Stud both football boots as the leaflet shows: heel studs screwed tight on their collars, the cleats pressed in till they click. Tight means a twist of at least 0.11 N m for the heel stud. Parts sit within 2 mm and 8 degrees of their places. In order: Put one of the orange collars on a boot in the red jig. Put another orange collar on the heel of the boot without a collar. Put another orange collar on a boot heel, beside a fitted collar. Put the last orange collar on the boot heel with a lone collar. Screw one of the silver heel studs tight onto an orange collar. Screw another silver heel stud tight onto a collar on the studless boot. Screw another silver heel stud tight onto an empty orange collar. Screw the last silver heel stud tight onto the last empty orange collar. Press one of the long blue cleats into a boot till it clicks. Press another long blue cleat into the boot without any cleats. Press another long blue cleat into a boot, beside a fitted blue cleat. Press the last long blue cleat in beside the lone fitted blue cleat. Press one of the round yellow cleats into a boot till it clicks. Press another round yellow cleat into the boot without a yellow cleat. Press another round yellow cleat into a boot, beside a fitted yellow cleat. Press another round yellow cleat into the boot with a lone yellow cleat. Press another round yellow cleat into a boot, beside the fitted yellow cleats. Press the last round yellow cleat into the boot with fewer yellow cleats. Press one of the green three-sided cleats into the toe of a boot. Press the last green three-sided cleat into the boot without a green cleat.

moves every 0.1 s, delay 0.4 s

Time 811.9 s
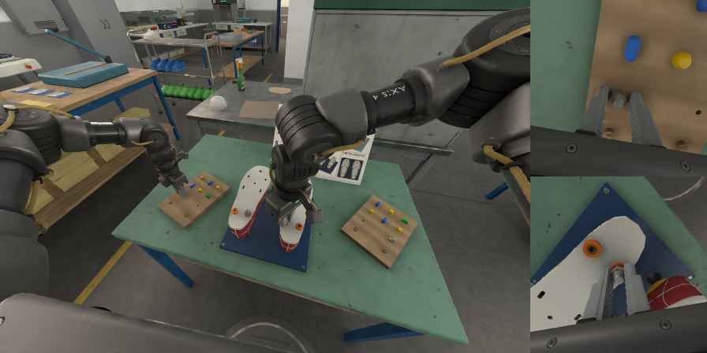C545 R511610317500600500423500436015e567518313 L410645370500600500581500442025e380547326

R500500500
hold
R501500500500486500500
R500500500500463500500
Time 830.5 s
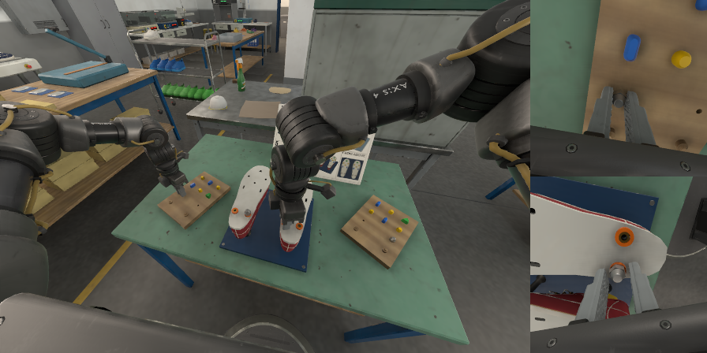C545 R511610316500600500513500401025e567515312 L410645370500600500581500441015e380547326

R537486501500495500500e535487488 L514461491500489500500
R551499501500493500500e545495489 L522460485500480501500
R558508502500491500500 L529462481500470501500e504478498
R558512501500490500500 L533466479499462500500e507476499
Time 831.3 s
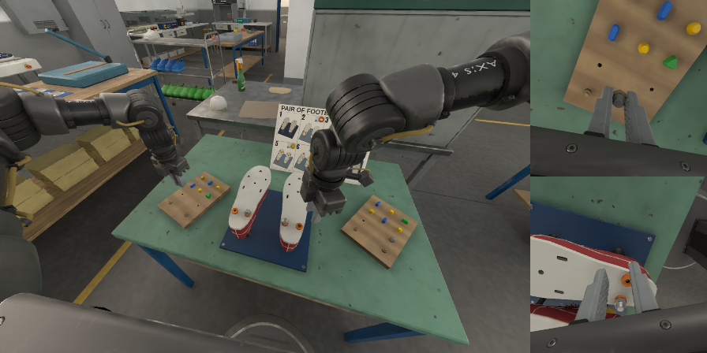C545 R534604317499600500525501403025e590510305 L421622364500600501597500474015e379534323

R554521501500488500500 L540478473499442499500e520479504
R553521502500488500500 L540480473499442499500e524477504
R553522502500488499500 L541483473499443500500e527477504
R553524502500489499500 L541485473499444500500e530481506
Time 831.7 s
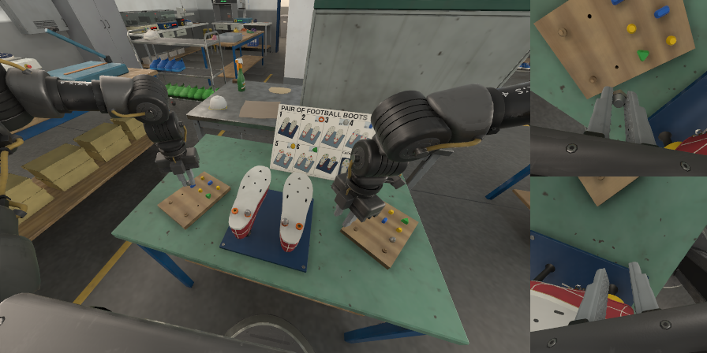C545 R556611318500600500540500408025e608516299 L435612354500600501591500542015e386524323

R552524501500490500500 L542487472499447500500e530488508
R551525502501491500500 L542489472500450499500e531489508
R549526501501492500500e528524478 L540493473500456499500
R544525501500493499500e527530480 L537496475500463499500
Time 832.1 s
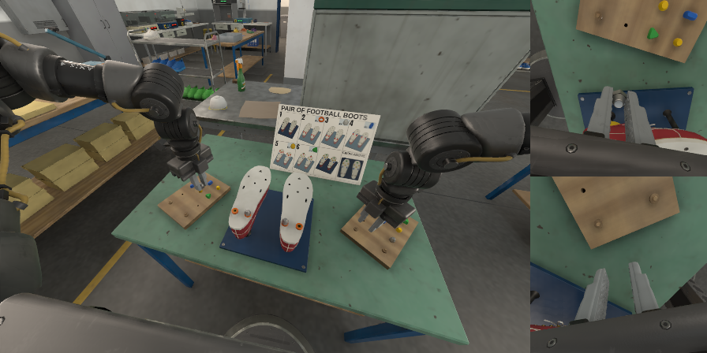C545 R576620318500600500554500416025e623523291 L450605344500600500537500593015e396515325

R537523501500495499500e521528484 L532499478499472500500
R528521501e514518488 L526501482499480500500
R519517501 L519502487499489500500
R511512500 L513502491500495499500
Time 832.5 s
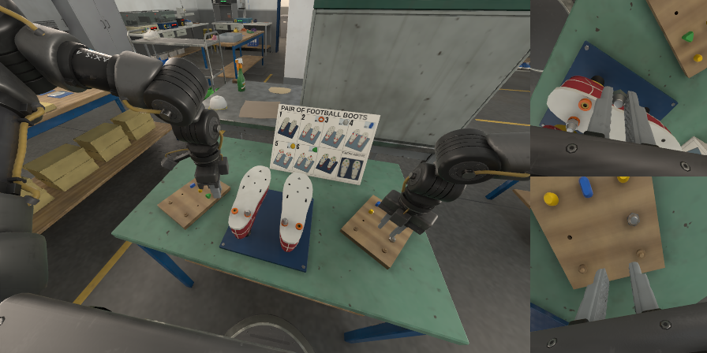C545 R595630319500600500563500422025e634533282 L466602333500600501479499598015e408511328

R505507500 L507501495
R502504500 L504501498
R500502501
hold
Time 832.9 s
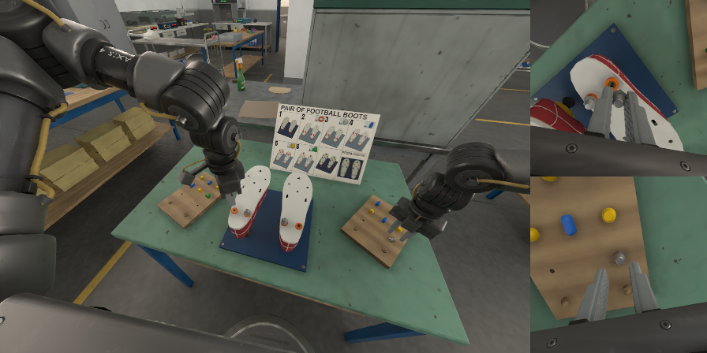C545 R603637319500600500565500424025e638538279 L474602328500600500461500592015e416511330

hold
hold
hold
hold
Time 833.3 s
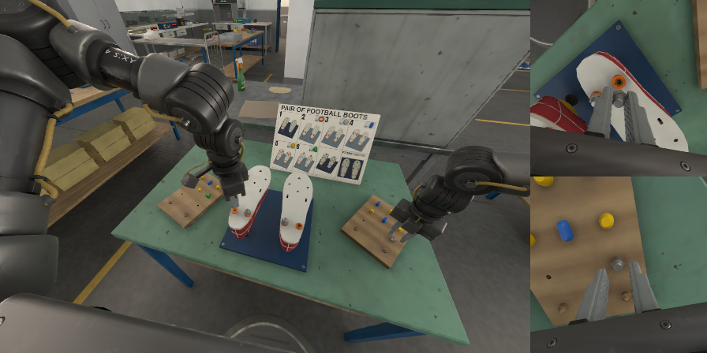C545 R604638319500600500565500424025e638539279 L475602327500600500461500592015e417511330

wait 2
R500505500 L499505499
R500510500 L498511498
R500513500 L498514498
R500513500e501512502 L499513500
R500510500e501513501 L500511500
R500508500e503513499 L500509500
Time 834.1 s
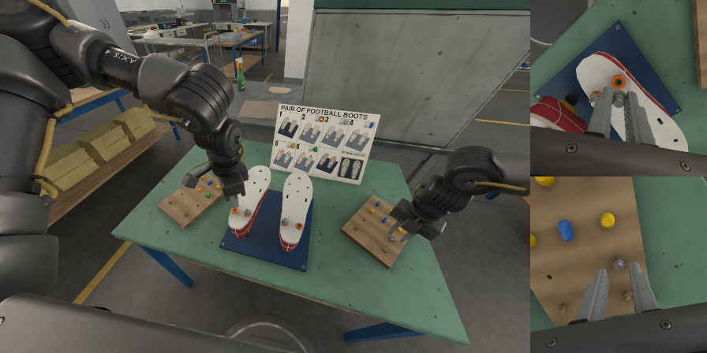C545 R604639319500600500565500424025e638540280 L475604327500600500461500592015e418512331

R500505500 L500506499
R500504500 L499504500
hold
L500501500
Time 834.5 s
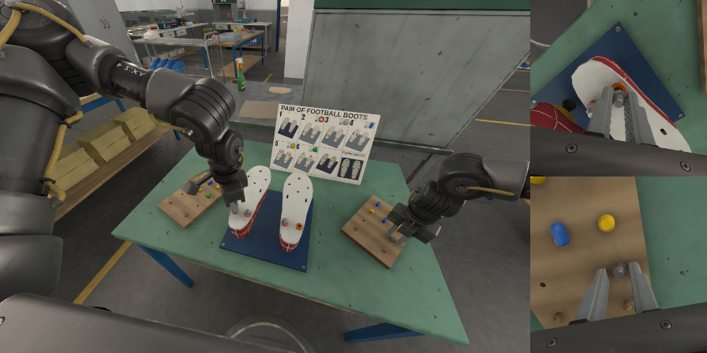C545 R604643319500600500565500424025e639545280 L474609327500600500461500592015e418515332

hold
hold
L500501500500524500500
L500501500500547500500e501499499
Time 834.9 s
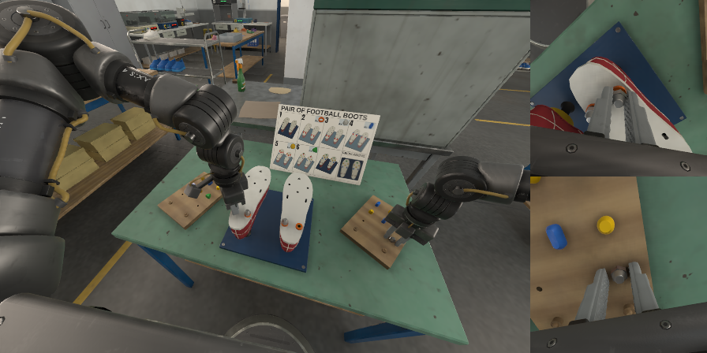C545 R604645320500600500565500424025e639546280 L474610327500600500461500592015e418516333

L500501500500563500500
L500501500500565500500
L500501500500565500500e500500500
L500501500500565500500
L500501500500566500500e502497499
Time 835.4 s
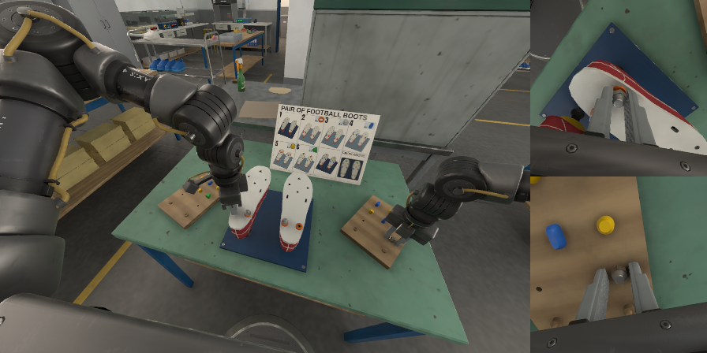C545 R604645320500600500565500424025e639546280 L474610327500600500498500600015e418516333

L500501500500566500500
L500501500500566500500
L500501500501566500500e502498499
L500501500501566500500
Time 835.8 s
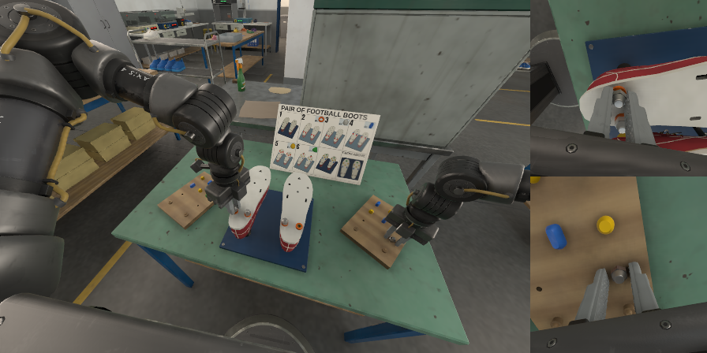C545 R604645320500600500565500424025e639546280 L474610327500600500574500567015e418516333

L500501500500565500500
L500501500500564500500e501499499
L500501500500565500500
L500501500500565500500
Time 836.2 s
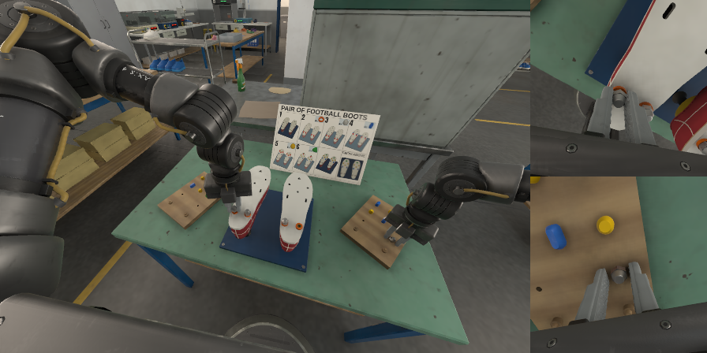C545 R604645320500600500565500424025e639546280 L474610327500600500599500487015e419515332

L500501500500565500500e501498500
L500501500500565500500
L500501500500565500500
L500501500500564500500e501498499
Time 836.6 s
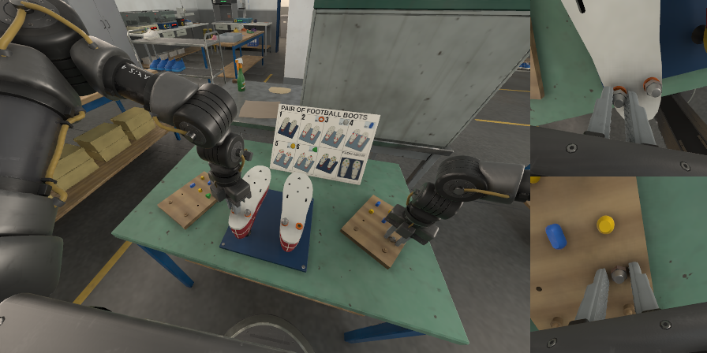C545 R604645320500600500565500424025e639546280 L474610327500600500555500416015e419514332

L500501500500564500500
L500501500500565500500
L500501500500565500500e500499500
L500501500500565500500
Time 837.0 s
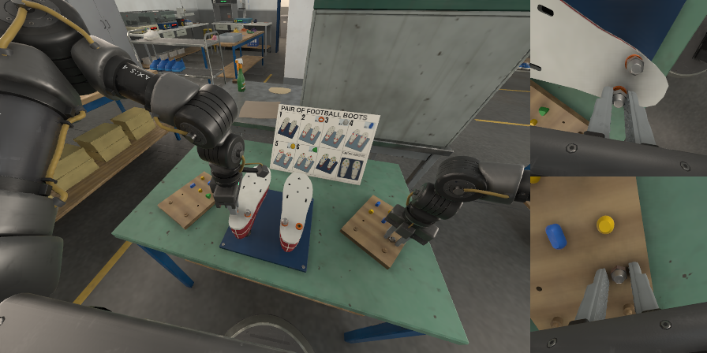C545 R604645320500600500565500424025e639546280 L474610327500600500472500404015e420514332

L500501500500561500510
L500501500500541500509
L500501500500519500500
hold
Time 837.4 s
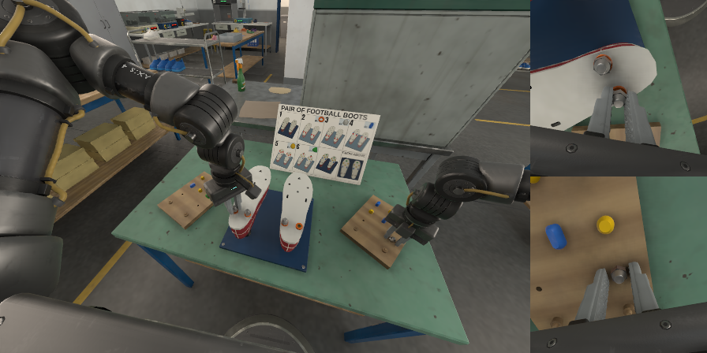C545 R604645320500600500565500424025e639546280 L474610327500600500409500458015e420513332

L500500500500496500500
L500499500500476500500e500498499
L500498500500453500500
L500498500500439500500e499498499
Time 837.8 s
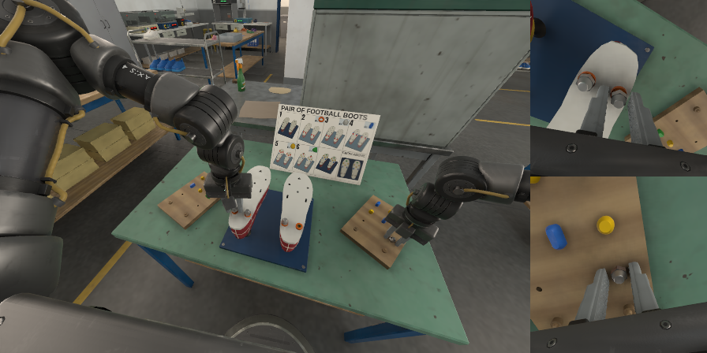C545 R604645319500600500565500424025e639546280 L474611327500600500400500504024e420513332

L500499500500435500500
L499499500500434500500
L499500500500434500500e499501500
L499500500500434500500
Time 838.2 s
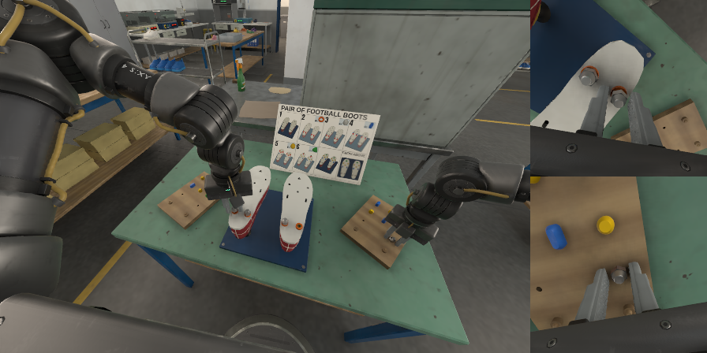C545 R604645320500600500565500424025e639546280 L475610327500600500406500465024e420513331

L500500500500434500500
L500500500500434500500e499501501
L500500500500435500500
L500500500500434500500
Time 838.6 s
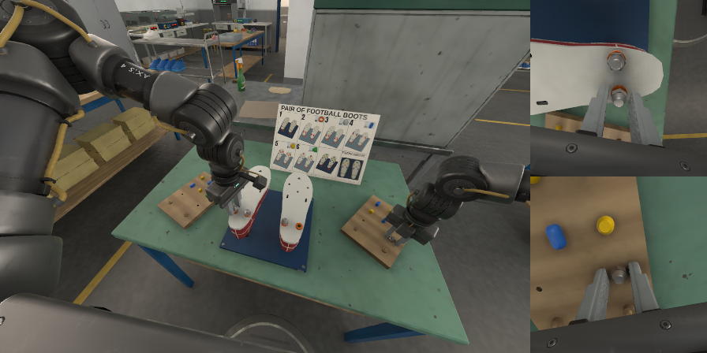C545 R604645319500600500565500424025e639546280 L474610327500600500466500406024e419513332

L501500499500434500500e501500500
L500500500500435500500
L500499500500435500500
L500500500500434500500
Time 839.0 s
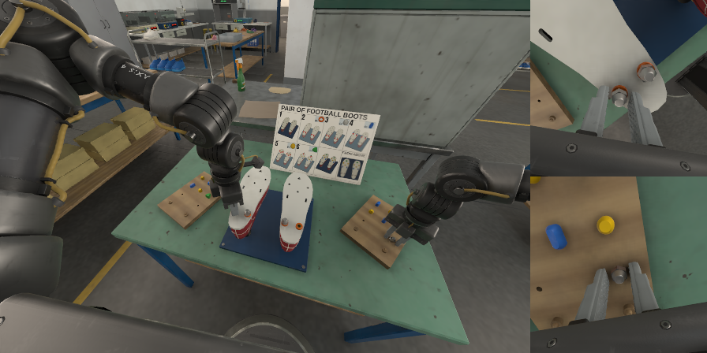C545 R604645320500600500565500424025e639546280 L474610327500600500550500414024e419514332

L500500500500435500500e500501501
L499500500500434500500
L500500499500434500500
L500500499500435500500e501501500
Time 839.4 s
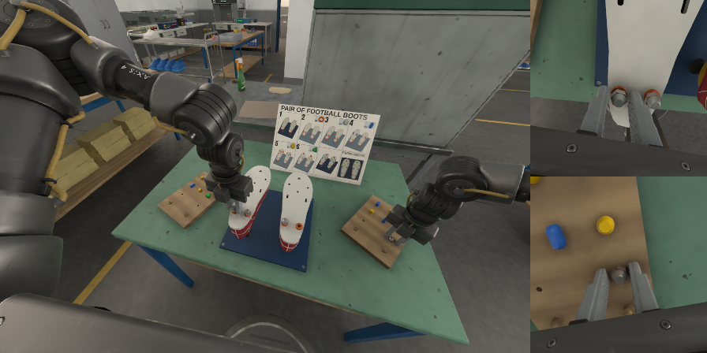C545 R604645320500600500565500424025e639546280 L474610327500600500599500483024e419515332

L500500500500434500500
L500500500500434500500
L500500500500435500500e500501500
L500500500499435500500
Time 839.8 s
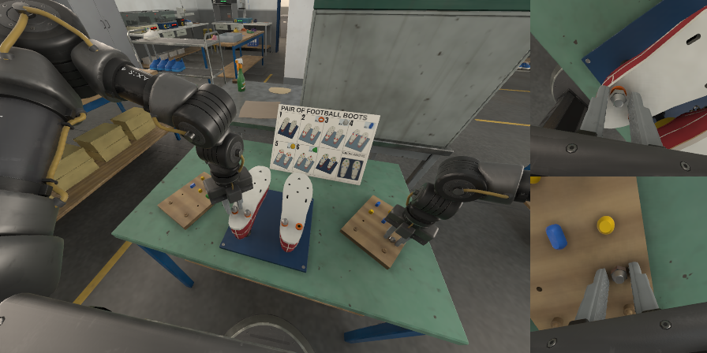C545 R604645320500600500565500424025e639546280 L474610327500600500576500564024e418516333

L500500500499438500476
L500500500500458500500
L499500500500480500500
hold
